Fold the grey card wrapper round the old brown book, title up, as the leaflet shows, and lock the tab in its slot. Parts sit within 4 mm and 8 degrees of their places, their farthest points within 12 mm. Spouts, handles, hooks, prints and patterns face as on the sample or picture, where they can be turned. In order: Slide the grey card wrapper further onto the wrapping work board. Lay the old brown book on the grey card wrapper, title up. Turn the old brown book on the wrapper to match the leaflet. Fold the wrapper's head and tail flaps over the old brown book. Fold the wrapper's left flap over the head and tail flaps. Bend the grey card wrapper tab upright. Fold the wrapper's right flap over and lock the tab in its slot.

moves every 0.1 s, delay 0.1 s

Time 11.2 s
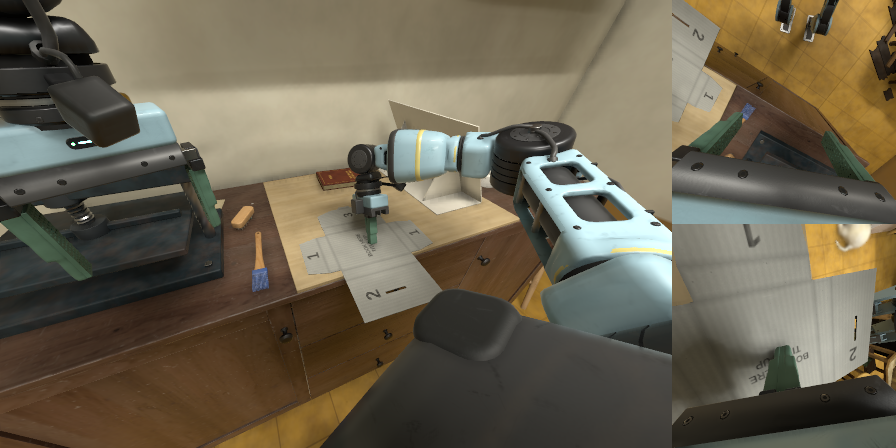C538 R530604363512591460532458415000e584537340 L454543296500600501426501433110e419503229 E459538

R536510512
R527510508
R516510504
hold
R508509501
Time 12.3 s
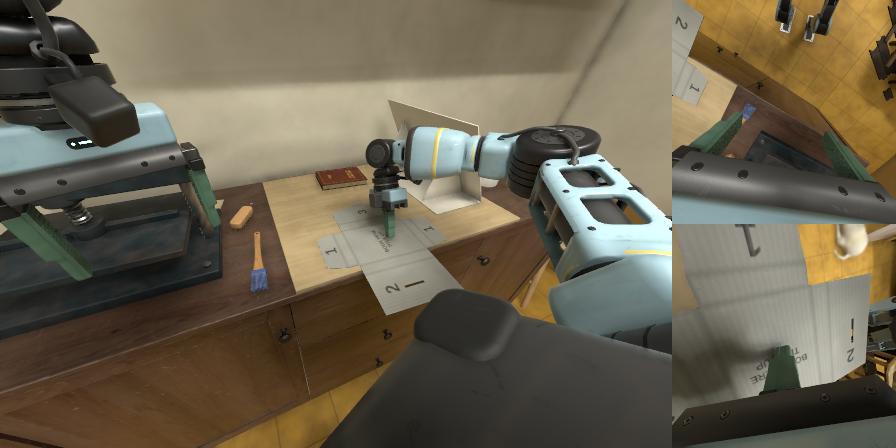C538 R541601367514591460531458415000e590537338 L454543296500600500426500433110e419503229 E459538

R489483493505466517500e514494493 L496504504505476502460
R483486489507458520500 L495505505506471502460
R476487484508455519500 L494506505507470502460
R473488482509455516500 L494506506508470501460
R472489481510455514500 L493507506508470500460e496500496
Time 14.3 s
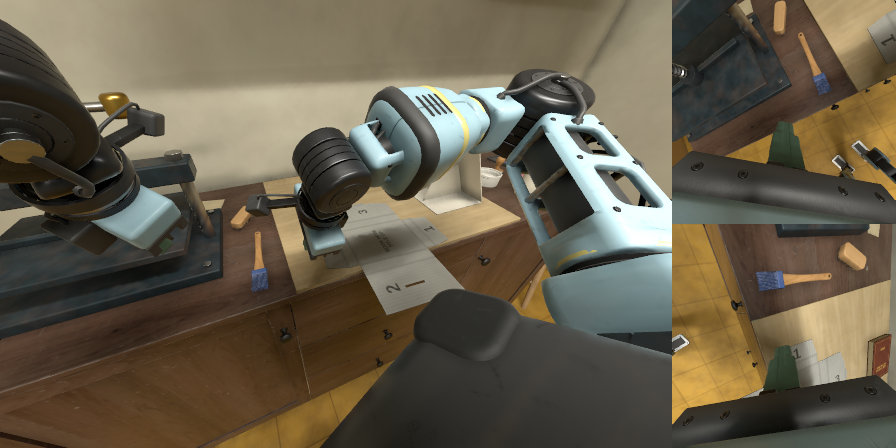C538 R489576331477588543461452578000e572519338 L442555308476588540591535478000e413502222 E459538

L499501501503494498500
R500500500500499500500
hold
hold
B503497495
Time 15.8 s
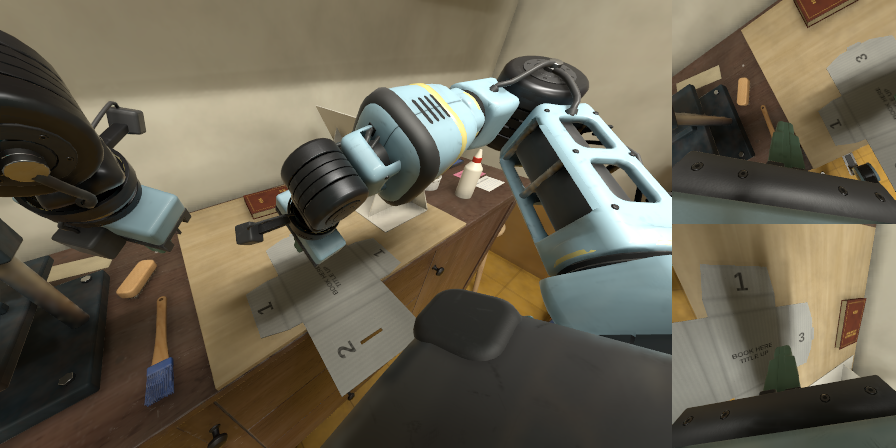C538 R487575329474584547442447563000e569516337 L441555308474587543595531494000e413502221 E459538

B530468451
B526473458
B522477465
B516483473
B510489482
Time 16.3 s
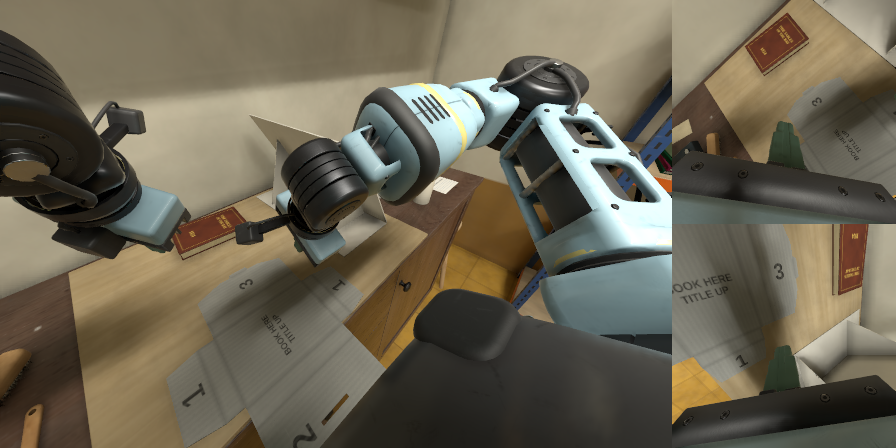C538 R487575329474584547442448563000e569516337 L441555308474587543595531494000e413502221 E459538

B505495492
hold
hold
hold
hold
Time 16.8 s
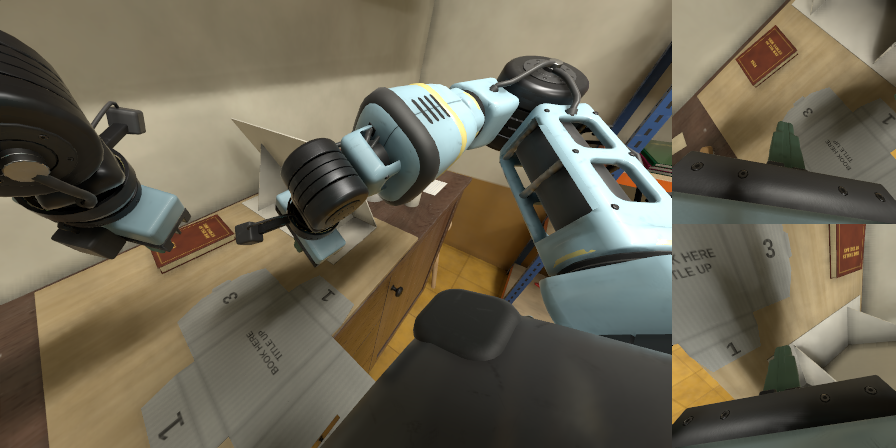C538 R487575329474584547442447562000e569516338 L441555308474587543595531494000e413502221 E459538

hold
hold
hold
E507502
E529507
E561516
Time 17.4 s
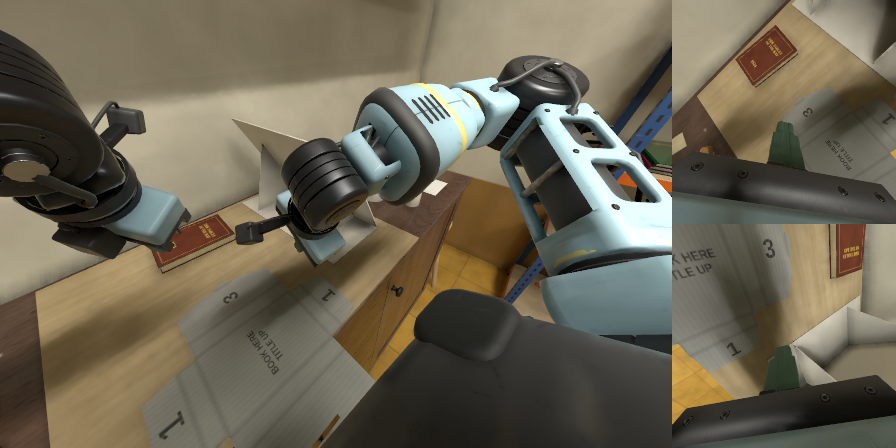C538 R487575329475584547443447563000e569516337 L441555309474587543595531493000e412502222 E459538

E593524
E613529
E615529
E597525
E564516
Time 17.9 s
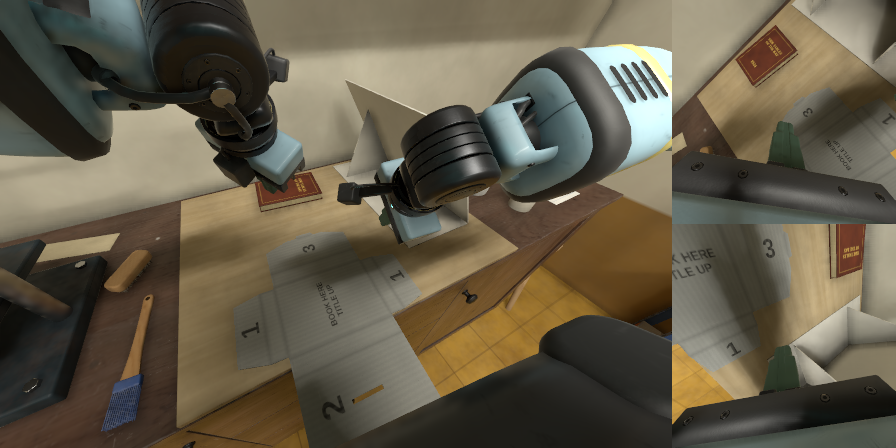C545 R533573327498584554476447582000e611514298 L483553329496587550582531452000e419499264 E485545

hold
hold
hold
hold
hold
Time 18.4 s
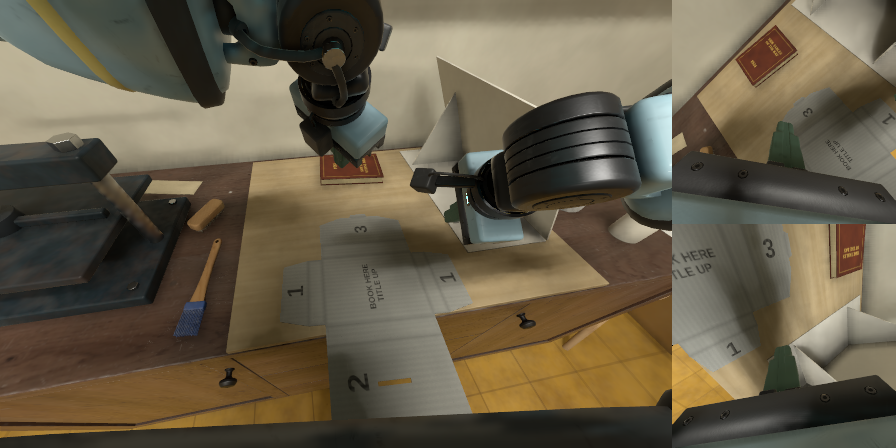C548 R554571319510584553495447585000e623513274 L506552332507587550569531435000e429498283 E498548

hold
R487498500499492495500 L489501502500496497500
R472497502498484490500 L478504506500491495500
R462497514498481487500 L471509517499489494500
R461499528498480487500 L472514528499489493500
R470503540497480488500e466496520 L478517536500490493500
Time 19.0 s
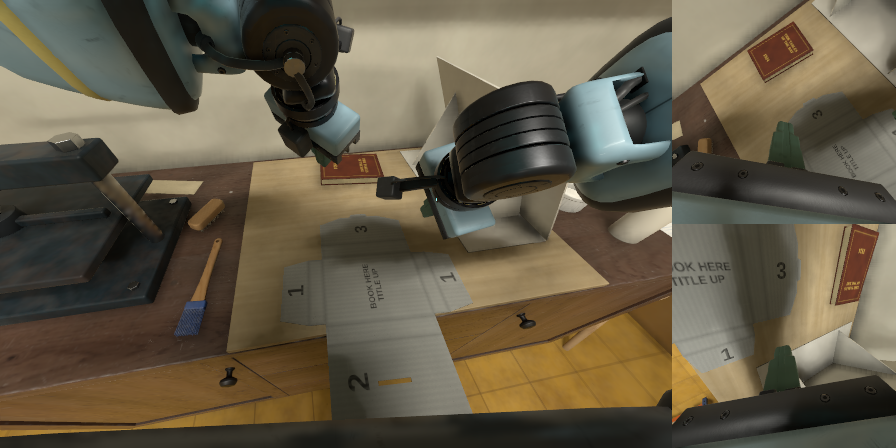C548 R542570323511584553468452582000e613509281 L497554337507586550579525444000e422500283 E498548

R481506548497480489500e474500515 L483518539501490494500
R491508552498481489500 L488518540502490494500
R497509554499481488500 L490519541502490493500
R502510554499480488500 L492520541502490493500
R505511554498480488500 L493520541502489493500e511517510
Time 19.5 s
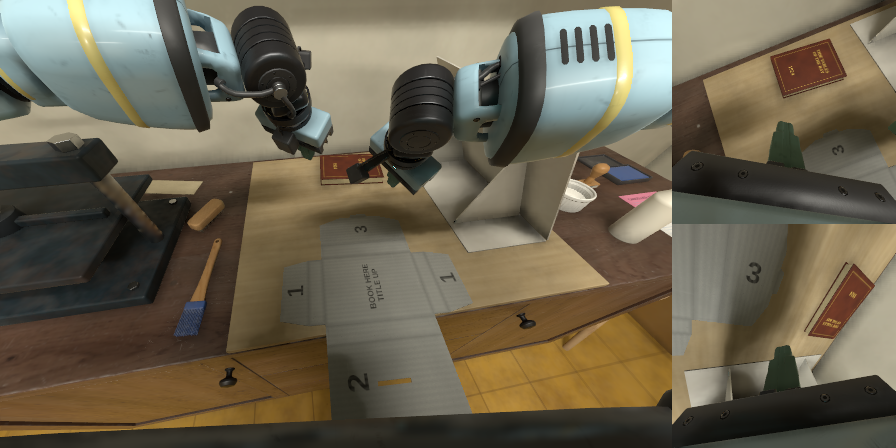C548 R534574349511584553432468566000e598511290 L488565358508584553591516461000e419511287 E498548

R509512554498480488500 L496521541503490493500
R510513553498480488500e482513511 L497521541504490492500
R512514553498480488500 L497522541504490492500
R514515552499481488500 L498523540504490492500
R516518550499481488500 L500526539504491492500
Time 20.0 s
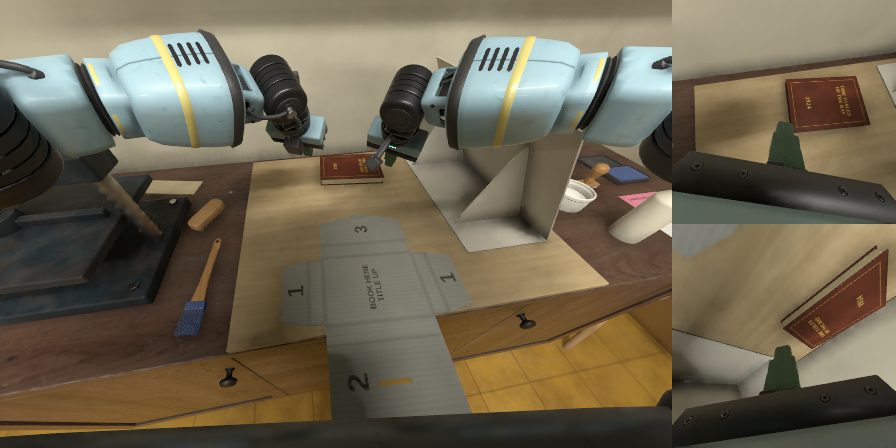C548 R539581378511584552407489536000e589519296 L485577381509580559598504480000e426522293 E498548

R517519548499480488500 L501527536505491492500
R516520540498480488500 L501525527505491491500
R514518529498482489500 L501522517505491491500
R509510515500489493500 L500512508
R504503505501496497500 L501504502
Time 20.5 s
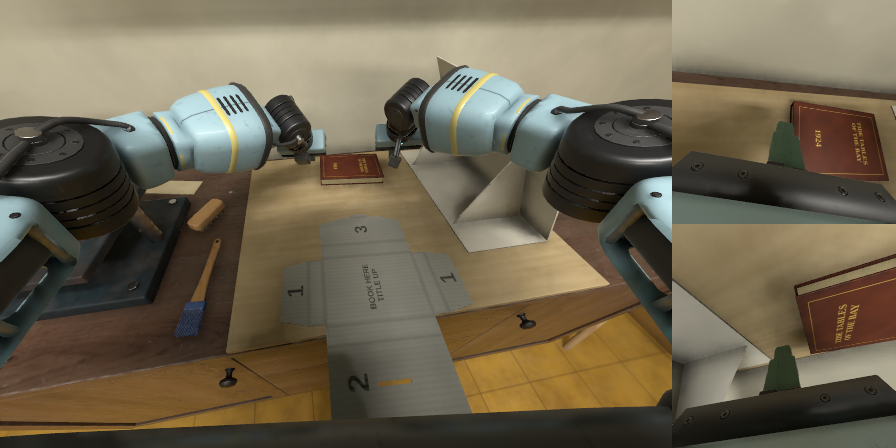C548 R546591398511585552401511503000e577534301 L485590395510574566599490496000e435536297 E498548

L501499500501500499500
hold
L500500500500500500500
hold
hold
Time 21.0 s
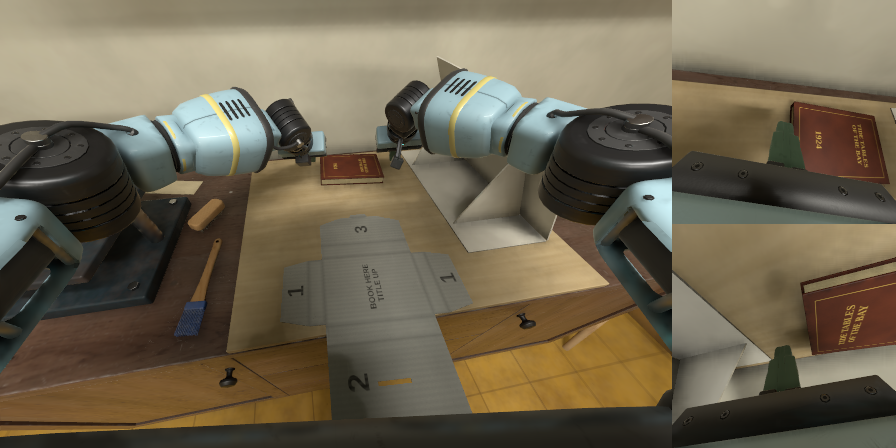C548 R546591398511584553401512502000e576535301 L485590395510574567599489496000e435537297 E498548

hold
R496508500 L501509500
R491516500 L502519500
R489519500 L503522500
R490514500 L504517500
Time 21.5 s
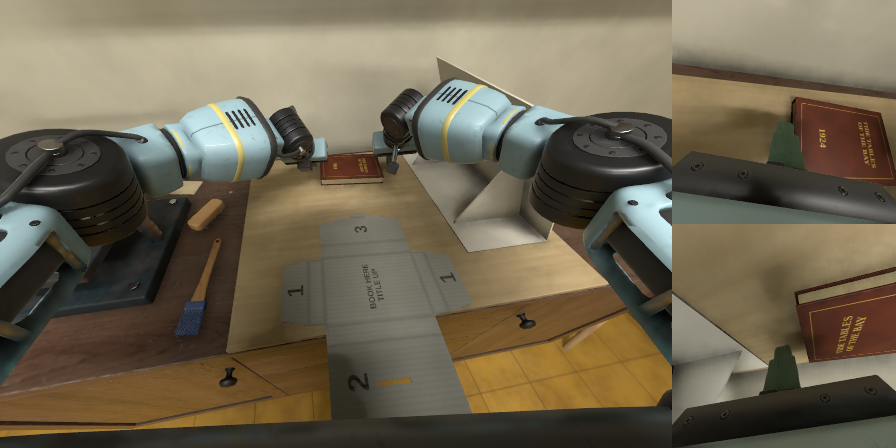C548 R544595398511584553401512502000e574537302 L486595395510574567599490496000e436539297 E498548

R490509499 L506510500
R490504499e491500500 L508505500
R491501499e491498501 L509502500
R490499500 L510500500
R489496500 L511497500
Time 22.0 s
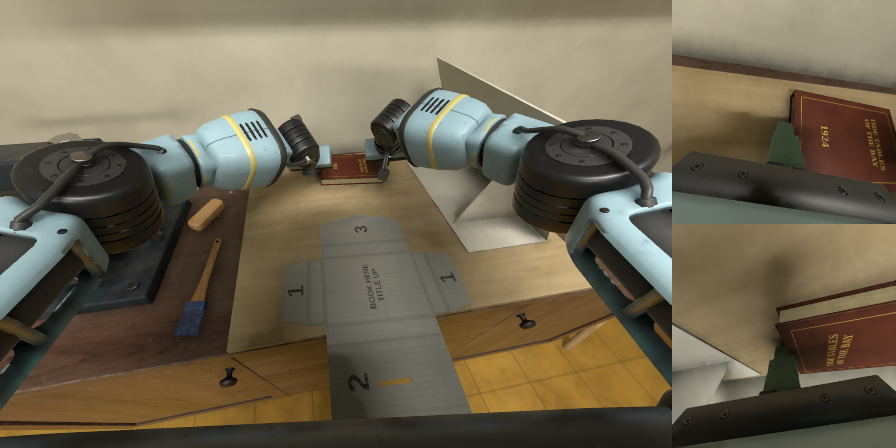C548 R540599398512584553401513502000e570539302 L488599395509574567599490497000e439542297 E498548

R489492499 L511493499500501499500
R490488498 L511488498
R491487498 L511486497
R491491499 L511490497
hold
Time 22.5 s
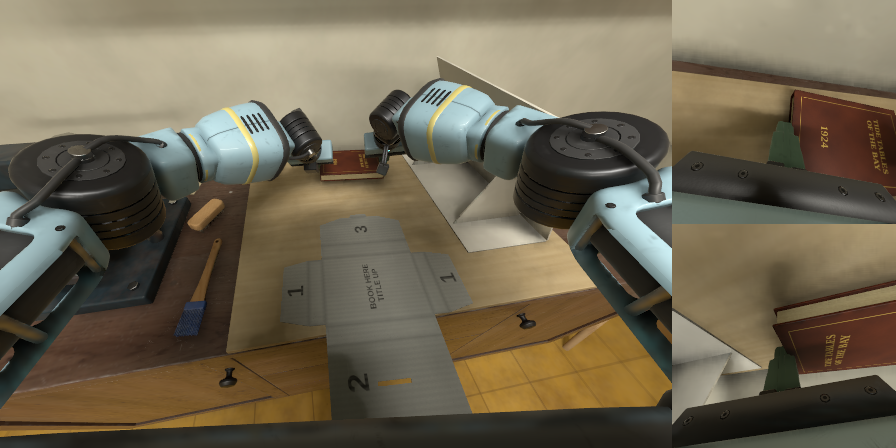C548 R539595398513584553401513503000e569537302 L488596396507574567600492499000e441541297 E498548

hold
hold
hold
R491499483500502502500 L512497488500506498500
R493499467500505503500 L513497478500510498500e478487498
R494498458500507503500 L514496472501512497500
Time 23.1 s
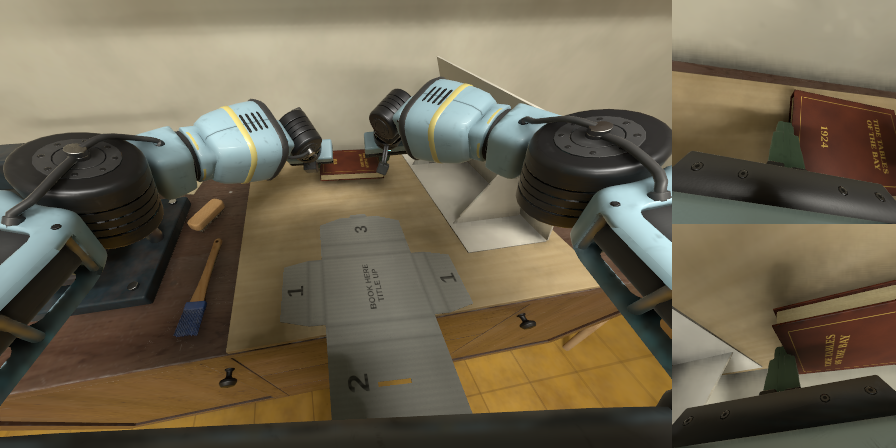C548 R540595396513584553401513504000e572535302 L488596394508574567600492497000e439540297 E498548

R494498452500509503500 L514497467500513497500
R493499447500511504500e523476491 L514498465500515498500
R493498445500512504500e517476491 L515497463500516498500
R494498444500512503500e515480491 L516496462500517498500
R494498444500512503500e511485493 L517497462500517498500
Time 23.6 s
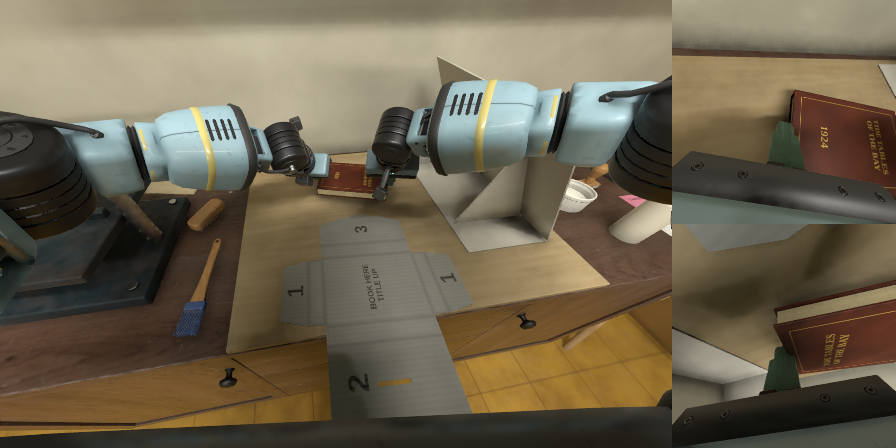C548 R540594371520584550403509523000e587523297 L491595379521574564597492477000e424533295 E498548

R494497445501512504500e509488494 L517497463500518497500
R493498446501513504500e505489495 L518497462499518497500
R492498446501513504500e502490496 L519498461499518498500
R491497446501513504500e496492498 L520497462499519498500
R491497447502514504500 L520497462499520497500
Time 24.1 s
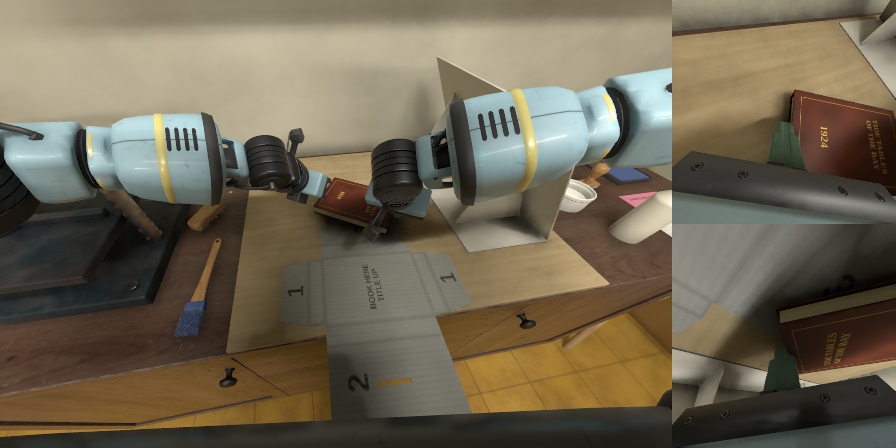C548 R541595341529584545411505546000e592517294 L495595362537574555587492452000e413531291 E498548

R490497448502515503500 L521497462499521497500
R489497449502515503500 L521498462499521497500
R489497452503516504500e484496503 L522497463499521497500e496498498
R489497455503516504500e480496503 L522498464499521498500e498499499
R488497460504516503500e477496504 L522498466499521498500e499504501
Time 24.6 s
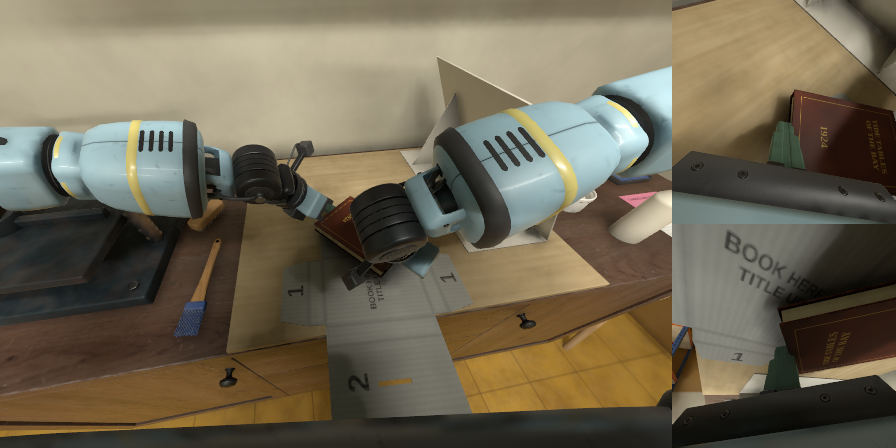C548 R538595312538585538428501570000e587514295 L502594345554574540567491426000e408530289 E498548

R487497463504516503500e476498504 L522498467499522498500e500509501
R486497467504515503500e476499503 L522498469498522498500e503513502
R486498471504515503500 L522499470498521498500
R486497475504516502500 L522499473498521498500
R485498479505516502500 L521500475498521499500
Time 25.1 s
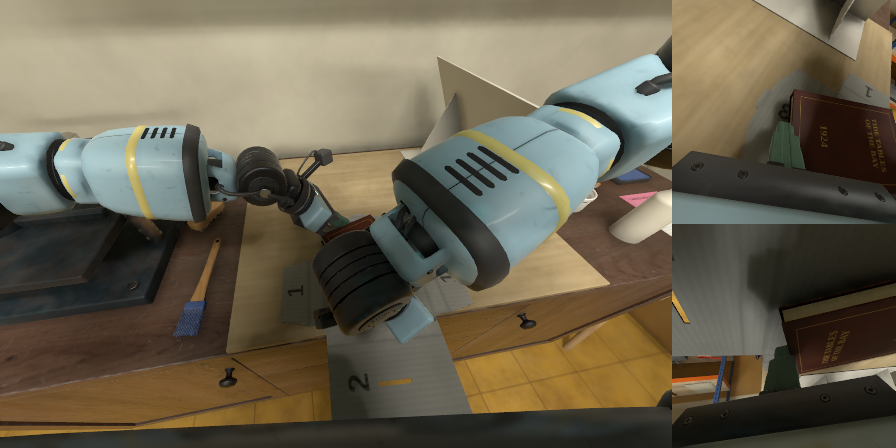C548 R533594290545584529452496588000e574514297 L510594333564574520538491408000e408533289 E498548

R485500485505516502500 L520502477498521499500
R486502489505515502500 L519504480498520499500
R487505495505512502500 L517506483498518499500
R490507499504509501500 L514509485498514499500
R494507503 L509509488497509499500
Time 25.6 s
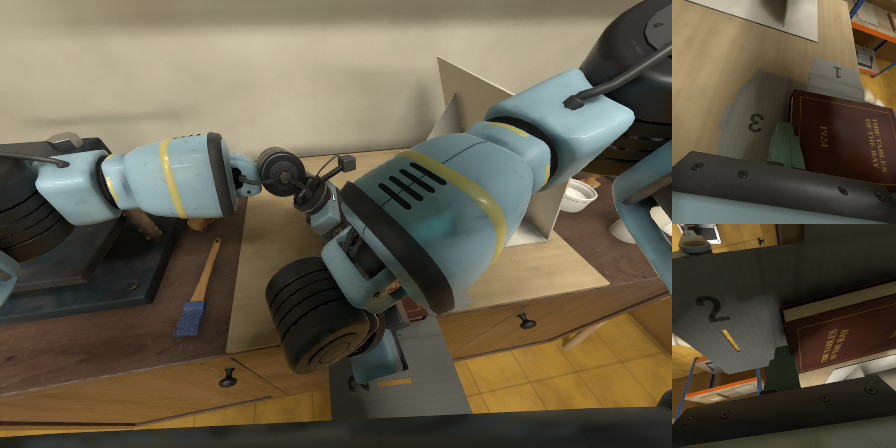C548 R527595279551584519479491597000e562516298 L518595327567574499508492401000e414542292 E498548

R497506506503501501500 L505508489497505499500
L503504490
hold
hold
R500498499 L502500498
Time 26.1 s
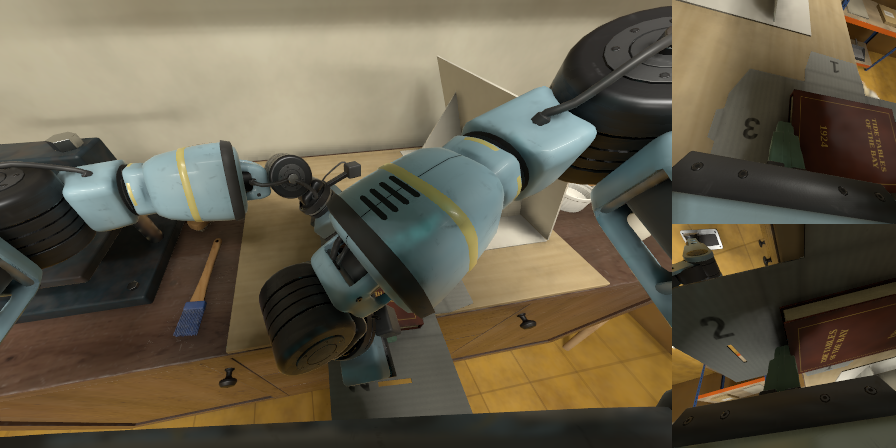C548 R526598278552584516484491598000e560519298 L519598327567574495502492400000e416546293 E498548

R500495492 L501497505
R501485488 L500486510
R502476489499497502500 L498475510498499500500
R504480499490487509500e537490498 L493478496491488505500e497473498
R505489510481475517500e565504500 L486489481484477510500
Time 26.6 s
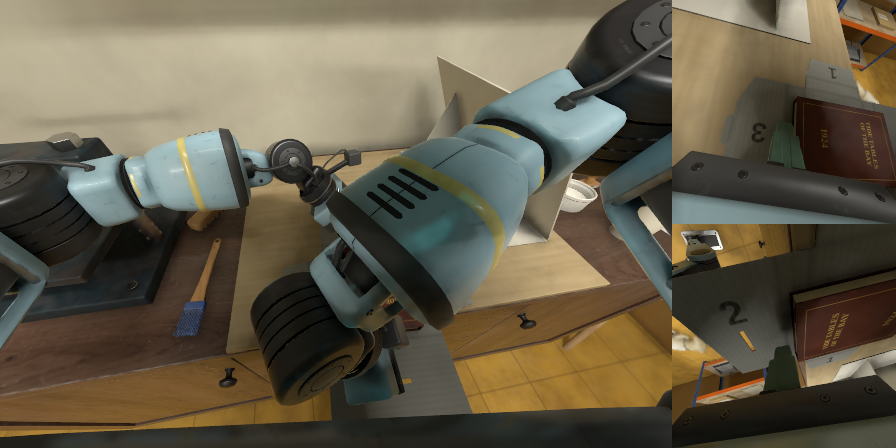C548 R526592274550585518482489598000e561515297 L519592330567574493501489401000e418544294 E498548

R496494523479469520500 L473494474482471512500
R485495531481467519500 L461496473482470512500
R475496534485466518500 L453495475482469511500
R471497534488465518500e520523500 L449497476483468510500
R469497534492464517500 L448498477484467510500
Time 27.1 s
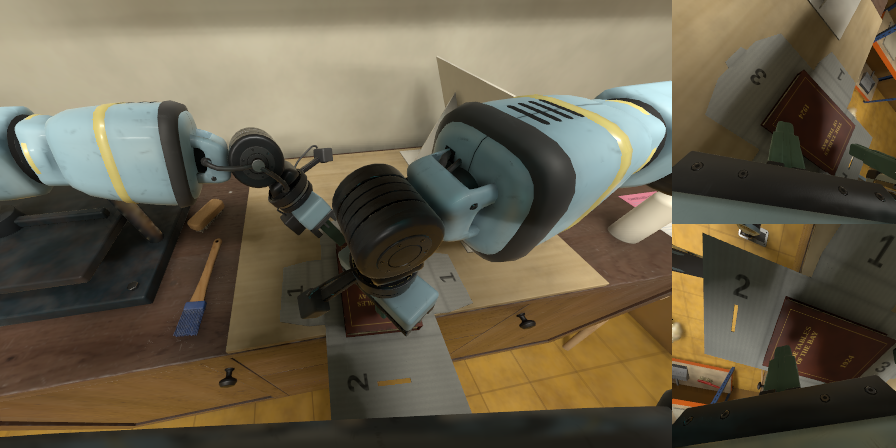C548 R521588286513599504434506575000e589524297 L504588318554584499552465422000e406525287 E498548

R469497533495464516500 L449498479485466510500
R468498533497463515500 L447499480486465510500
R467498532500464513500 L447499482488465509500e468493469
R467499531503465512500e480512506 L447499482489465508500e464507468
R468498530504465510500e477508506 L447499483490464508500e464516469
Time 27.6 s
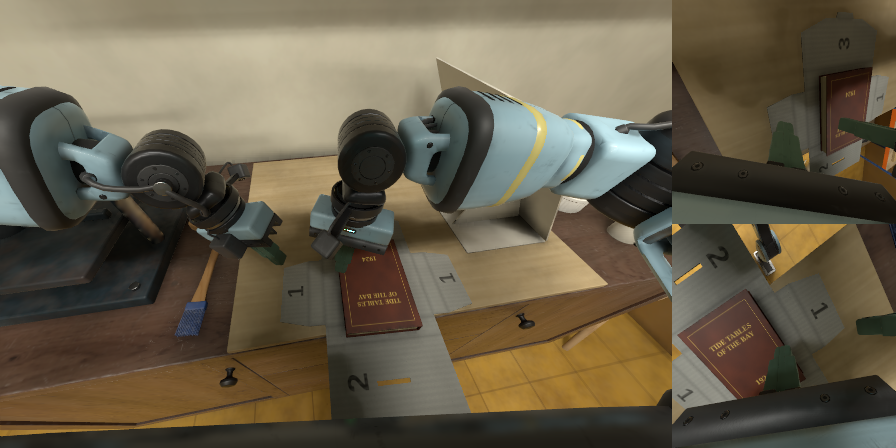C548 R504587304486599493402488517000e588535299 L476587306538592506591463480000e388514271 E498548

R472497526505464508500e476507505 L454499486492464508500e473514474
R478500520506466507500e479508504 L463501490493465507500e481512480
R488501512505478504500 L478500495495477505500e491507490
L492500499498491502500
L500500500
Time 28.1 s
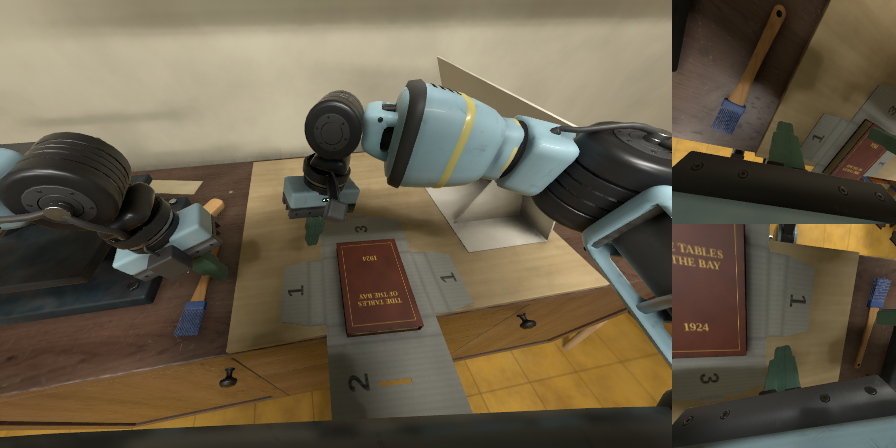C548 R492586317478597489412476460000e578539302 L455587299523597510588475540000e375520258 E498548

hold
L500500500
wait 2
L499500500
hold
L500500500
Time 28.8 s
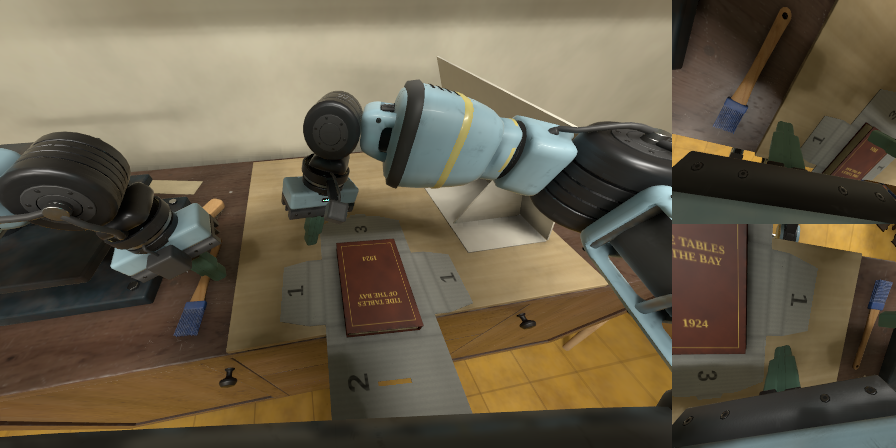C548 R492586317478597490412476459000e578539302 L454587299522597510588476541000e375520258 E498548

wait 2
B499499497
B495497485
B489493468
B483489452
B478486442
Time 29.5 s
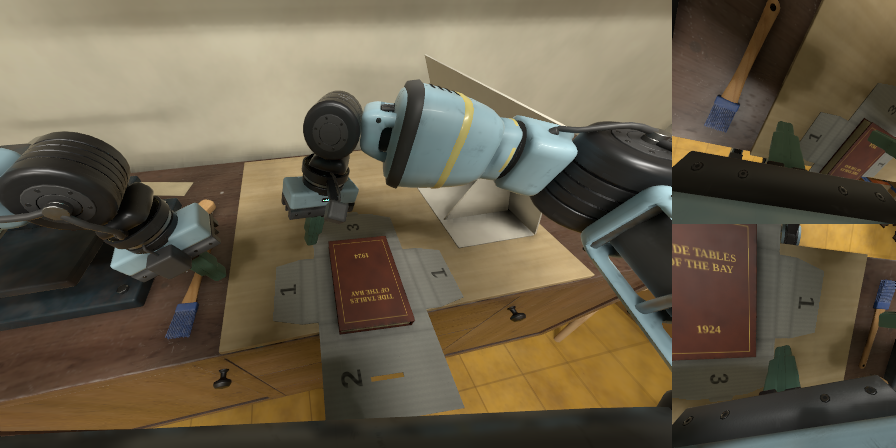C548 R492587316479597490412476459000e578538301 L454587299522597510588475541000e375520258 E498548

R501499499 B476485436
B476486435
B479487439
B482489449
B487492464
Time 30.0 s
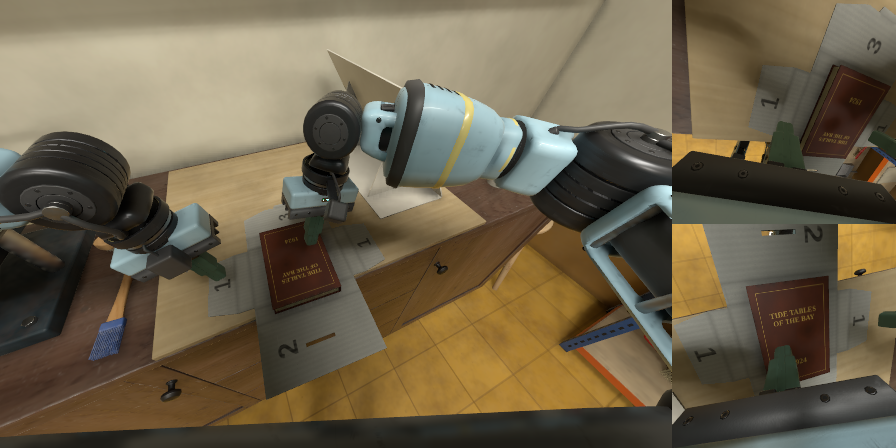C548 R492586317478597490412476459000e578539302 L454587299522597510588476541000e375520258 E498548

B494496481
hold
hold
hold
hold
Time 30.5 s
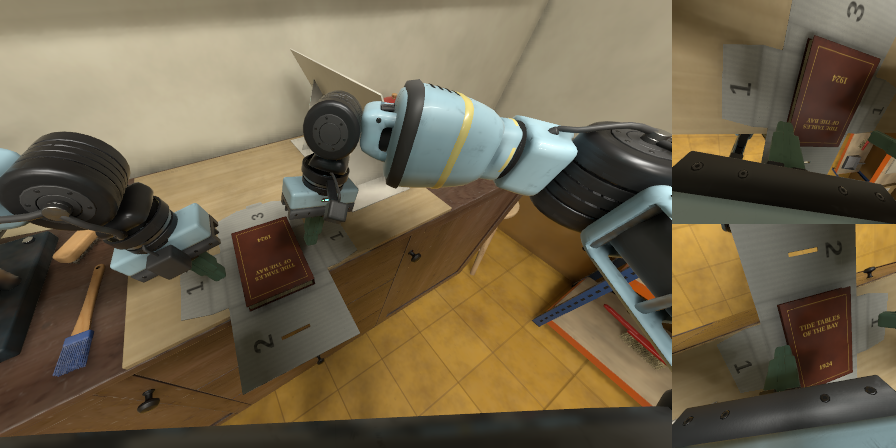C548 R492586316478597490412476459000e578539301 L454587299522597510588476541000e375520258 E498548

hold
hold
hold
R498510506 L498509506
R496519512 L496517511
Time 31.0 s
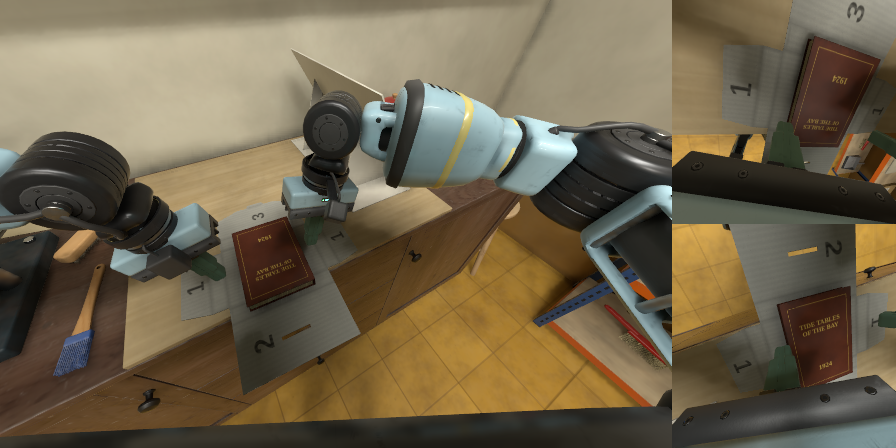C548 R492586317478597490412476459000e578539301 L454587299522597510588476541000e375520258 E498548

R495524515 L495521514
R495522515 L496520514
R494517509 L500516512
R492510504 L503510509
R491505500 L507504507
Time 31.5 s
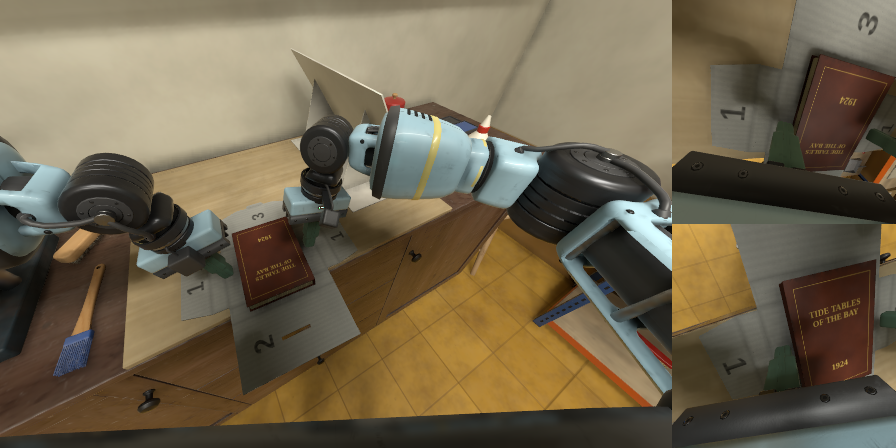C548 R489597323478597489412476459000e573545302 L452596306522597510588476541000e376525262 E498548

R491501497 L509501505
R492497496 L508497503
R492494496500499501500 L508494504
R492489495 L507489504
R492486494e497491500 L507486503e502491499
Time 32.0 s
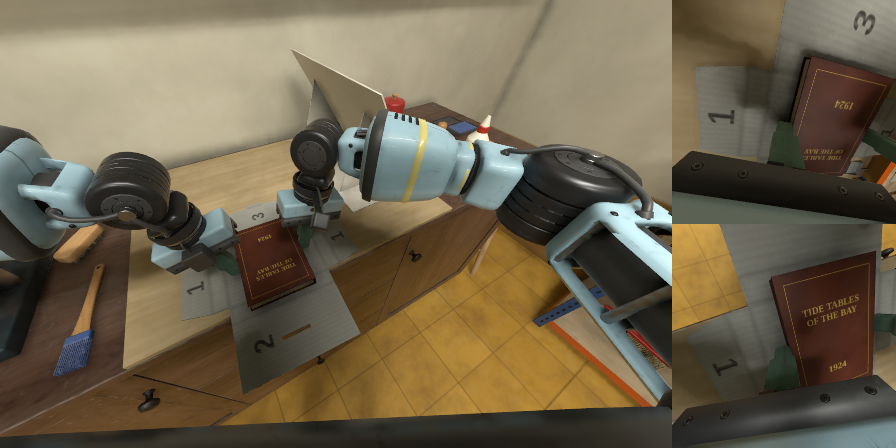C548 R487598323480598490411478459000e570545302 L455597307520598509588478542000e379524265 E498548

R492489494 L506489502
hold
L506497503
hold
hold
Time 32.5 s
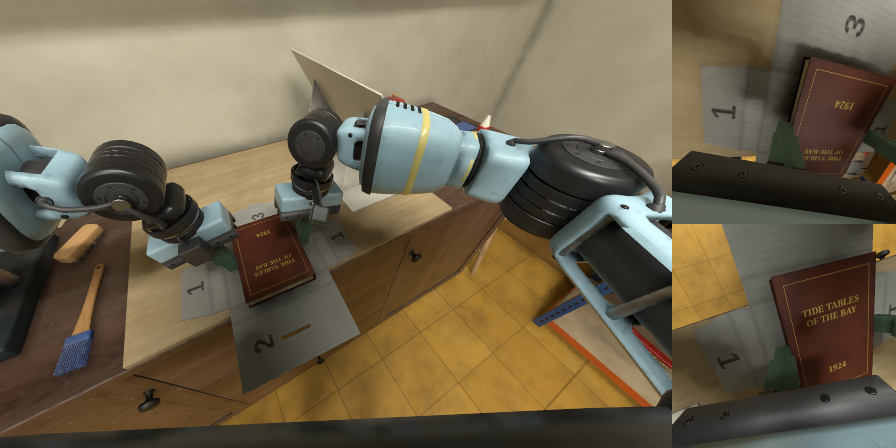C548 R487594323481598491411478459000e570542302 L455594308520598509588478542000e379522265 E498548

R493498491499507503500 L505497507502507497500
R495498487499514503500 L503497511501514497500
R495498485499516503500 L504497512501518497500
R495498486499517503500 L505497512501519497500
R493497486499517504500 L506497511502518497500
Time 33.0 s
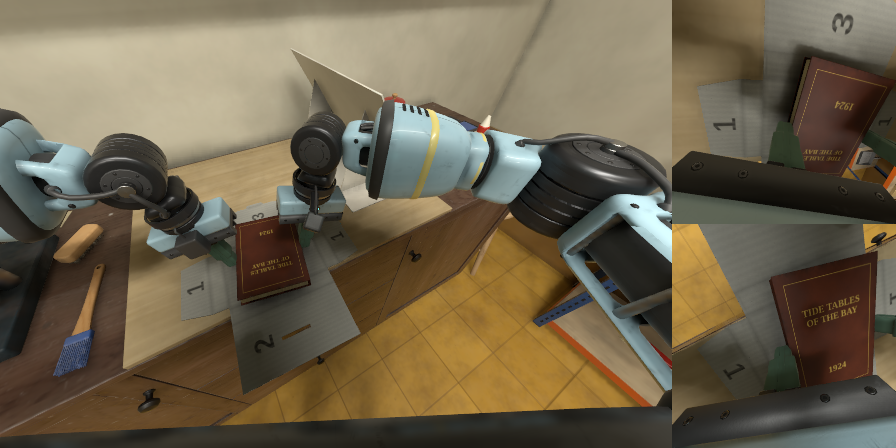C548 R488594320480598494406479475000e573542302 L454594310521598505594479527000e380523266 E498548

R493497486500517504500 L507498511501518496500
R492497486500517503500e502495500 L508497511501518496500
R491497487499517503500e501494500 L508498510501518497500e508500509
R491497488500517504500e499496500 L509497509501518497500
R491496489500517504500e498497500 L511497509501519496500
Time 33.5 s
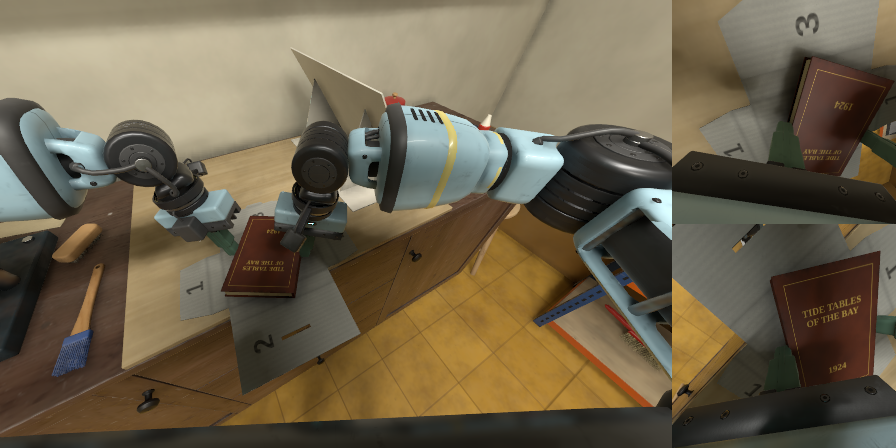C548 R488594315479598502402479506000e576539302 L453593316521598498598479495000e383525270 E498548

R490497490500517504500e497497500 L511499508500519496500
R489496491501518504500 L512498508500518497500
R489497491501518504500 L512499506500518497500
R489497492501517504500 L513499505499519497500
R488496493501517503500 L514498505499519497500
